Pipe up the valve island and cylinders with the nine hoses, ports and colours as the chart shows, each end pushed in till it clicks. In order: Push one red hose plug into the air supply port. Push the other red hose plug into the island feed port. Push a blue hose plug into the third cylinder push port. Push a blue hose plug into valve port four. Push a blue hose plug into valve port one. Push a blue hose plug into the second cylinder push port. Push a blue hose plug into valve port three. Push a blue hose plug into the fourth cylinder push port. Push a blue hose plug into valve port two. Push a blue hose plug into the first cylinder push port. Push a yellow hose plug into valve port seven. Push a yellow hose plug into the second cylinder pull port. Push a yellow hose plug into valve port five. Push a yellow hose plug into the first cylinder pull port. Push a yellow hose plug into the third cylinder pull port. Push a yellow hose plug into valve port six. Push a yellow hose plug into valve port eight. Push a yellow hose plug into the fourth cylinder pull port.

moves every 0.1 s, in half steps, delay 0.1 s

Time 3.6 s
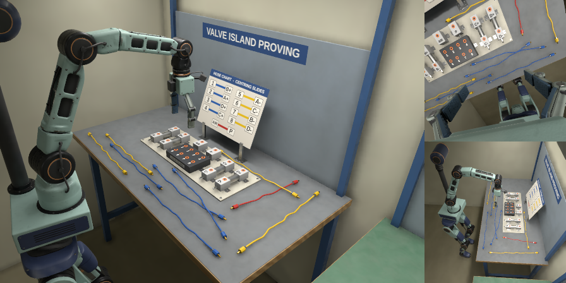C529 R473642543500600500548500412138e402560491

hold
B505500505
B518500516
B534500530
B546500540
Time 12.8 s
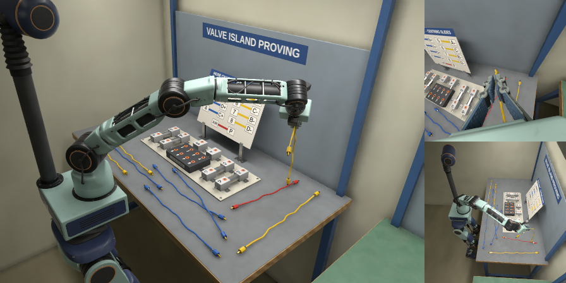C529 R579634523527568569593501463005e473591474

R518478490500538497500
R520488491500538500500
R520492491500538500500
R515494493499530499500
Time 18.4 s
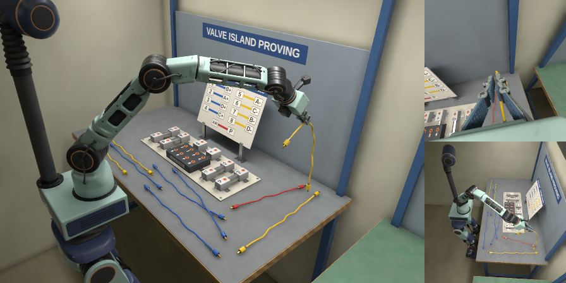C529 R586629520555567550567500426005e459576480

hold
hold
hold
hold
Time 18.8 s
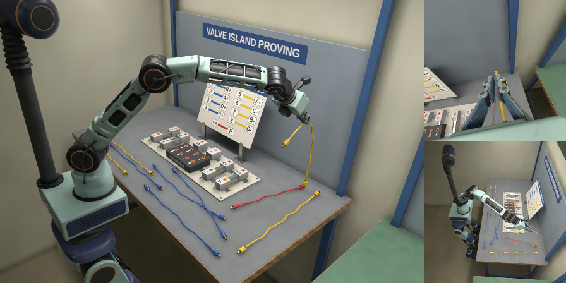C529 R586629520555567550567500426005e459576480

hold
hold
hold
hold
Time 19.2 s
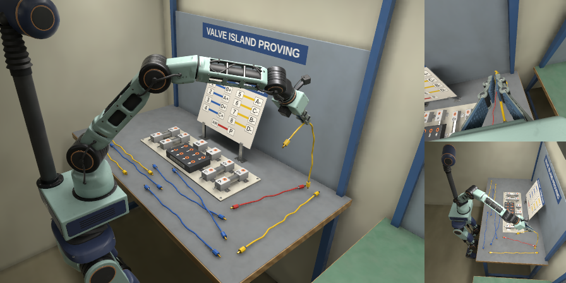C529 R586629520555567550567500426005e459576480

hold
hold
hold
hold
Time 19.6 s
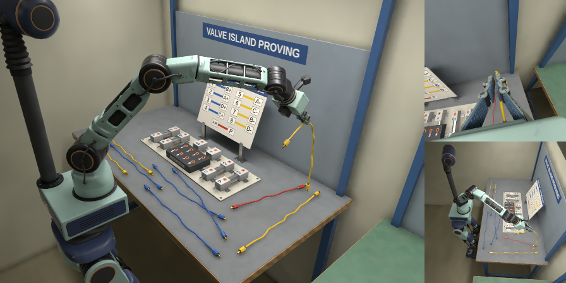C529 R586629520555567550567500426005e459576480

hold
hold
hold
hold
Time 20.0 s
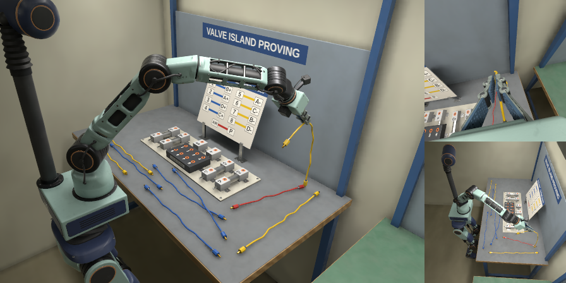C529 R586629520555567550567500426005e459576480

hold
hold
hold
hold
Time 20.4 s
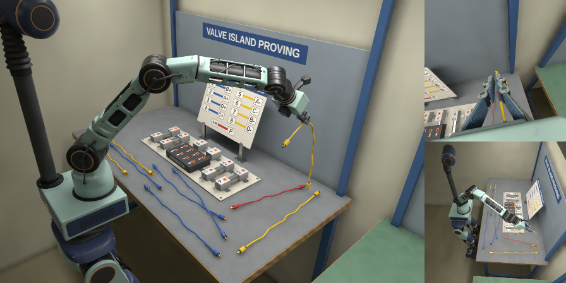C529 R586629520555567550567500426005e459576480

hold
hold
hold
hold
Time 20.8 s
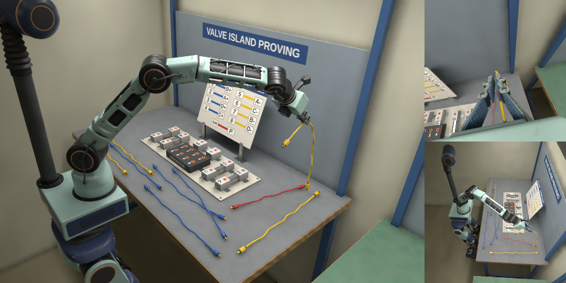C529 R586629520555567550567500426005e459576480

hold
hold
hold
hold
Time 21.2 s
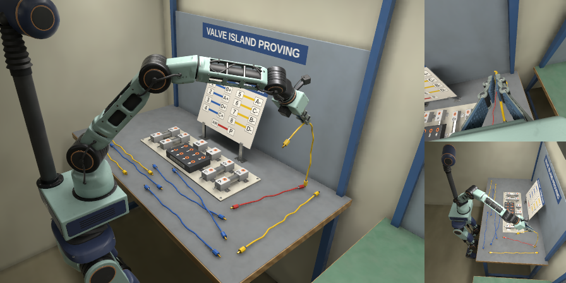C529 R586629520555567550567500426005e459576480

hold
hold
hold
hold
